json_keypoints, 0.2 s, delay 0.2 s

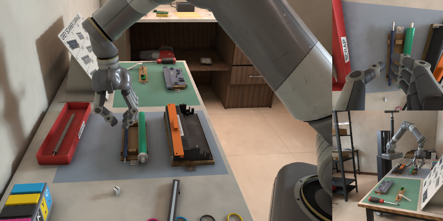R 630 -179 76, -9 -4 -99, -89 -45 10, 14, tips 0 -20 176, 30 18 178, 0 18 178, -30 18 178. Camera 219 455 547, 32 -80 -51, -92 -38 2
{"arm": {"points": [641.5, -174.5, 195.0, 645.4, -171.4, 73.9, 615.2, -186.9, 77.3], "thumb": [0.0, -19.5, 175.7], "index": [30.3, 17.7, 177.6], "middle": [0.0, 17.8, 177.6], "ring": [-30.3, 17.9, 177.6]}}

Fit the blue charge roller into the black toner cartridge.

{"arm": {"points": [632.4, -180.6, 193.5, 634.9, -179.4, 72.3, 604.6, -195.1, 76.4], "thumb": [0.0, -20.0, 175.8], "index": [30.3, 17.8, 177.6], "middle": [0.0, 17.9, 177.6], "ring": [-30.3, 18.0, 177.5]}}
